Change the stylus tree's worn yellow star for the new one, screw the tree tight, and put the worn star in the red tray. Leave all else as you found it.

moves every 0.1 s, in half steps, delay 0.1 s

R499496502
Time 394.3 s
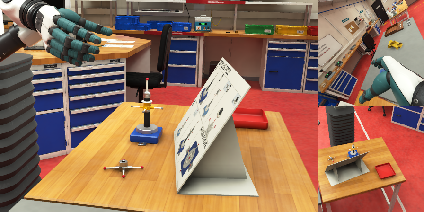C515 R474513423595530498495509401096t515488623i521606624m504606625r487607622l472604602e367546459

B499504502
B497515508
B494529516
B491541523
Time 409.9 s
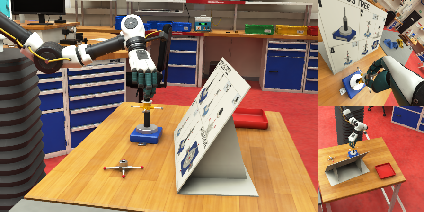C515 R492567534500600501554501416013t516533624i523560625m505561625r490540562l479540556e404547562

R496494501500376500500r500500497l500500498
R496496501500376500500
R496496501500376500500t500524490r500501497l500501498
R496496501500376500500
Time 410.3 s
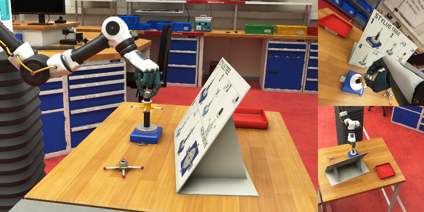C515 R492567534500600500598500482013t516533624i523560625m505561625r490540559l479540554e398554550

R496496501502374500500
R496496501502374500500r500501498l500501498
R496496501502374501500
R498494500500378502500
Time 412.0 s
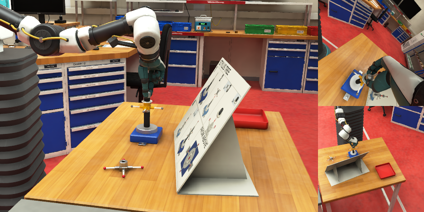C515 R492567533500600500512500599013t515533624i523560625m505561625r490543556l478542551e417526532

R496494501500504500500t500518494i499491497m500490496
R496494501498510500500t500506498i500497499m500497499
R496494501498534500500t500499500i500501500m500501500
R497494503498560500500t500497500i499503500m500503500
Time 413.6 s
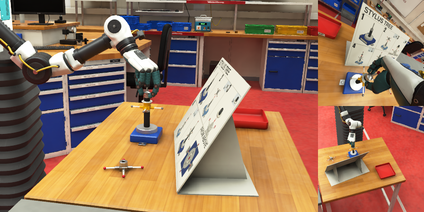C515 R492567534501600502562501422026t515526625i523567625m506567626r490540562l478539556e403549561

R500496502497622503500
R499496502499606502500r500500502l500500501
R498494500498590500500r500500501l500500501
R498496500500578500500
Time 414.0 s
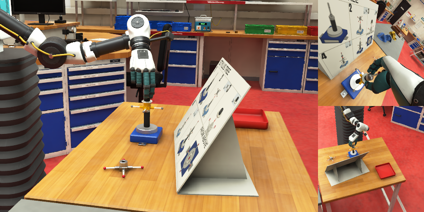C515 R492567534500600500502500400026t515526625i523567625m506568626r490540566l478539558e414534563

R498494500500562500500
R496494501500536500500
hold
hold
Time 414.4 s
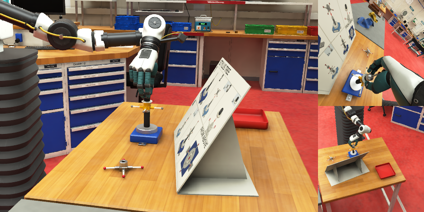C515 R492567534500600500468500405026t515526625i523567625m506568626r490540566l478539559e420523562

hold
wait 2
R499498502
hold
hold
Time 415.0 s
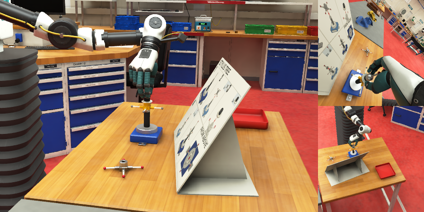C515 R492567534500600500468500405026t515526625i523567625m506568626r490540566l478539559e420523562

hold
Rt500506500i500495500m500494500
R497496503500498500500
R497498503500492500500t500506500i500495500m500494500
R497498503500484500500t500504499i500498500m500497499
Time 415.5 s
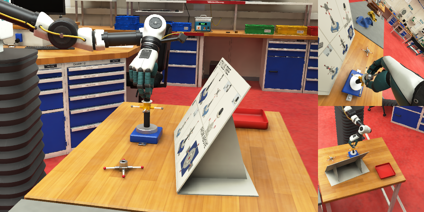C515 R493567534500600500470500405018t515530625i523563626m506563626r490540566l478539559e420524562

R499498504500460500500t501512496i499495498m500493497r500501498l501501499
R497498505500436500500t502521492i499491496m499490494r500500497l501501497
R497496503500418500500t502525490i498488496m499487494r500500497
R497496503500402498500i498489496m499487494r500500497l501500498
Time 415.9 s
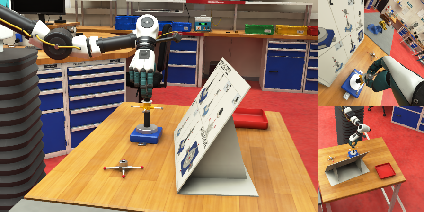C515 R492567534500600501505501400013t517534624i524561625m506563625r490540563l479540557e413536563

R497496503500388498500i498488496m500486494r500500497l500500498
R496496501500378498500l500500498
R496496501498376500500t500523491r500500497l500500498
R496496501498376500500l500501498
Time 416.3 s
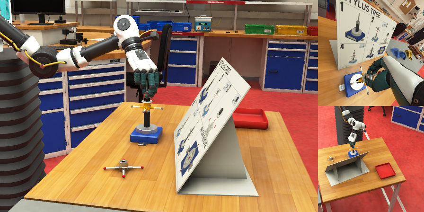C515 R492567534500600501573501432013t517534624i524561625m506562625r490540560l479540554e401550560

R496494501500376500500
R496494501500376500500t500524490r500501498l500501498
R496496501502376500500
R498496500502376500500
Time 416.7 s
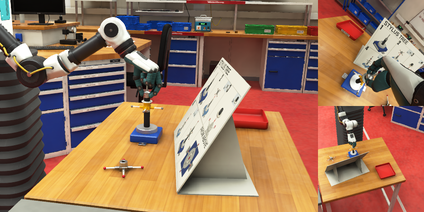C515 R492567534500600500599500517013t516534624i524560625m506562625r490541558l478541552e398553544

R498496500502374500500r500501498l500501499
R498496500500374500500
R498494500502378501500
R498494500502394501500r499502499
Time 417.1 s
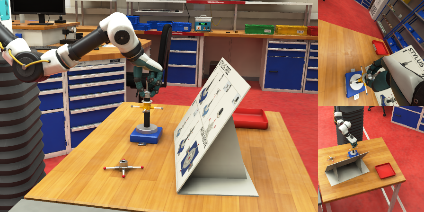C515 R492567533500600499563501578013t516533624i524560625m506562625r490542556l478542551e406543531

R498494500502410501500
R498494500500422500500
R499494502500444500500
hold
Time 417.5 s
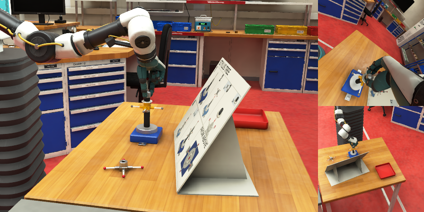C515 R492567533501600500515500599013t516533624i524560625m506562625r489543556l478542551e416528531

R497494503500492502500
hold
Rt498524490
Rt499516495i499493498m500491497
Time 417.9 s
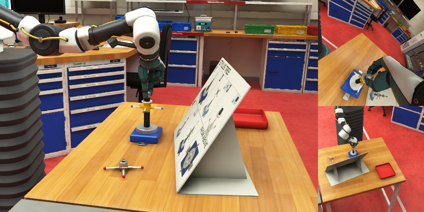C515 R492567533500600500512500599013t516533624i524560625m506562625r489543556l478542551e417526532

R497494503498504500500t500504499i500498499m500498499
R497496503498516500500t500499500i500502500m500501500
R497496503500540500500t500497500i500504500m500504500
R497496503500564500500t500496500i500505500m500505500
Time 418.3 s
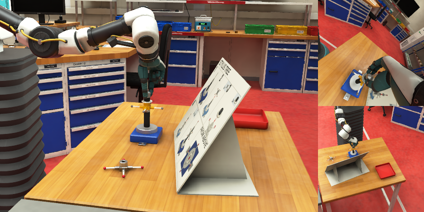C515 R492567533500600500528500596020t516530624i524564625m506565625r489543556l478542551e415530531

R497496503500582500500m500503500
R497498503500600500500i500501500
R497498505500614500500t500499500r500498502l500499502
R498498507500622500500t499499500i499500501r500499504l500499503
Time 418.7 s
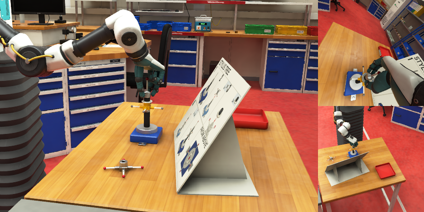C515 R492567533500600500575500566024t516528624i524566625m506567626r489543556l478542551e403546532

R498496507500626500500t499499500i499501501r500498507l501498506
R499498504500624500500t499499500i500501500l501499504
R499498504500624500500r500500504l500500503
R501498504498624500500r500500502l500500502
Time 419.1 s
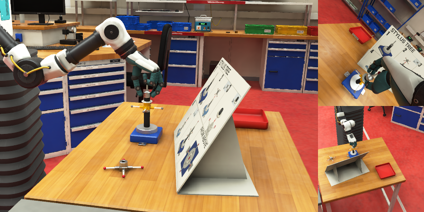C515 R492567534500600502598500479025t515527624i524567625m506567626r490541563l478540557e398554548

R501496504496626501500r500500502
R501496504497626503500
R501498504499624502500r500500502l501500501
R500496502499624502500r500499501
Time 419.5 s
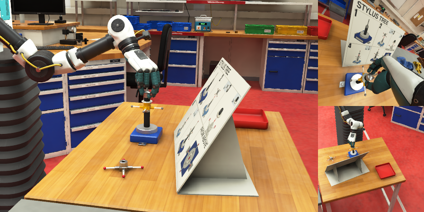C515 R492567534500600502550501414025t515527624i524567625m506567626r490541565l478540559e403548561

R500496500496618501500
R498494500496604501500l500499501
R498496500498586500500
R499496502500574500500
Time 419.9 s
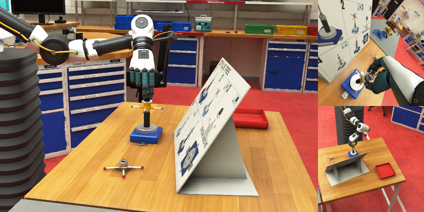C515 R493567534500600500487500401025t515527624i524567625m506567626r490540566l478539560e415533563

R498494500500556500500
R496494501500532500500
hold
hold
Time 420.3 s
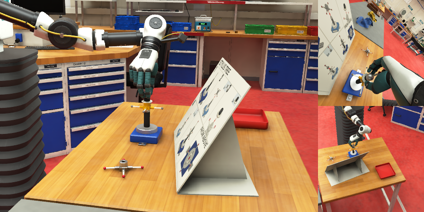C515 R492567534500600500467500405025t515527624i524567625m506567626r490540566l478539560e420523562

hold
Rt500505500i500496500m500495500
R499496502500496500500
R499496502500492500500t500505500i500496500m500495500
R497496503500484500500t500504500i500496500m501499499
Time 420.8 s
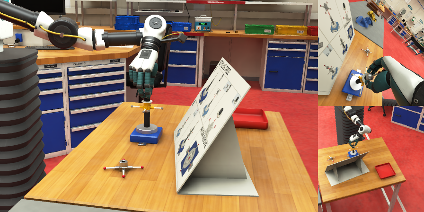C515 R493567534500600500469500405018t515530624i524564625m506564626r490540566l478539560e420523562

R497496503500460500500t500507498i499497499m500495498l501500499
R497496503500436500500t501515495i498494498m500491496r500500497l501501497
R497496503500418500500t501518493i498493497m500489495
R497496503500404498500t501516494m500490496r500500497l501500497
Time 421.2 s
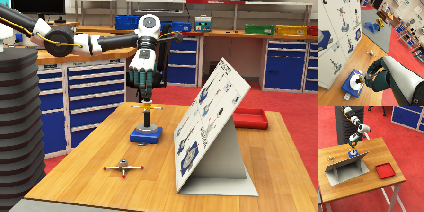C515 R492567534500600501505501400014t516533624i523562625m506563625r490540563l479540557e413536563

R497496503500388498500t501519493i499490497m500488495r500500497l501500498
R496496501500378498500t501522492i499489497m499487495l501500498
R496496501498376500500t501524490m499486494r500500497l500500498
R496496501498376500500r500501497l500500498
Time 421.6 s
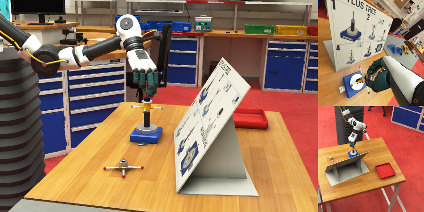C515 R492567534500600501566501425013t516533624i524560625m506562625r490540561l479540555e401550560

R496496501500376500500l500500498
R496496501502376500500r500501498l500501498
R498496500502376500500
R498496500500376500500r500501498
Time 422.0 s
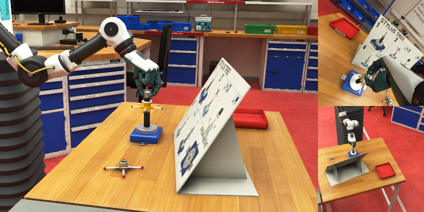C515 R492567534500600500600500507013t516534624i524560625m505562625r490541558l478540552e398554544

R498496500500374500500
R498496500500376502500t500524490r500501499l500501499
R498494499502380501500
R498494500502396501500
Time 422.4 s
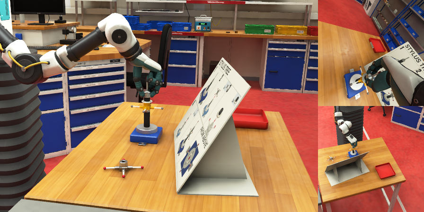C515 R492567533500600499563501578013t517533624i524560625m505562625r490542556l478541551e406543531

R500494500502410501500r500501499
R500494500500422502500
R498494500500442502500
Rt498524491i497490496
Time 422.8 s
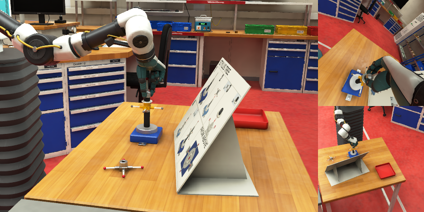C515 R492567533500600500519500598012t517534624i524560625m505562625r490543556l478541551e417527531

R497494503
hold
hold
R497494503500502500500t498516495i499493498m501491497
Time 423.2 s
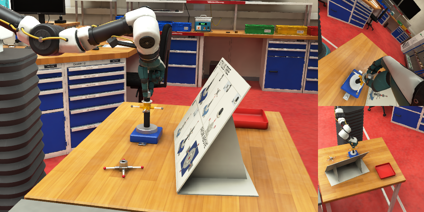C515 R492567533500600500512500599013t517534624i524561625m505562625r490543556l478541551e417526532

R497494503500510500500t500504499i500498499m500498499
R499496502499536502500t500499500i500502500m500502500
R497496503499562502500t500497500i500504500m499504500
R497496503500580502500t500496500i499505500m500505500
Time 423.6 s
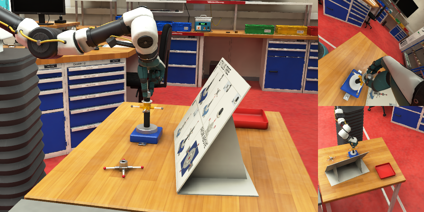C515 R492567533500600500532500595018t517531624i524564625m505564625r490543556l478541551e413533530

R495496503500596502500m500503500
R495498505500610502500t500498499i500501500
R496498507500620500500t499498500r500500503l500500502
R498496507500624498500m501500500r500499504l500499503
